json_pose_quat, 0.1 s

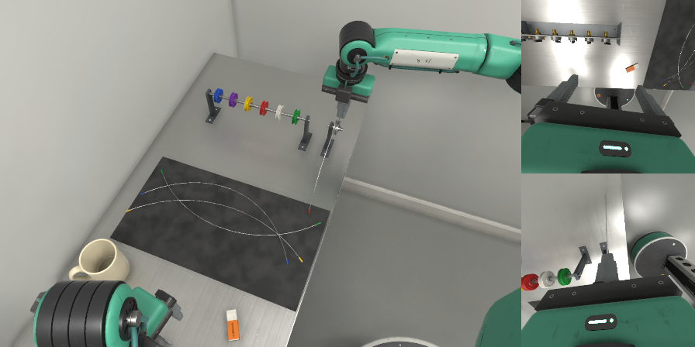R 561 -486 112, 0 2 -100, -99 -13 0, 0. L 580 195 268, 0 0 -100, 0 -100 0, 110. Base. Camera 379 175 858, 30 -45 -84, -86 -50 -4
{"right": {"position": [0.561, -0.486, 0.112], "rotation": [0.007, -0.750, 0.661, 0.006], "gripper": 0.000}, "left": {"position": [0.580, 0.195, 0.268], "rotation": [0.001, -1.000, 0.000, 0.001], "gripper": 0.110}, "base": [0.000, 0.000, 0.000]}

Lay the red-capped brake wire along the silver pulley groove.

{"right": {"rotation": [0.007, -0.750, 0.661, 0.007], "gripper": 0.013}, "left": {"rotation": [0.000, -1.000, 0.000, 0.001]}}
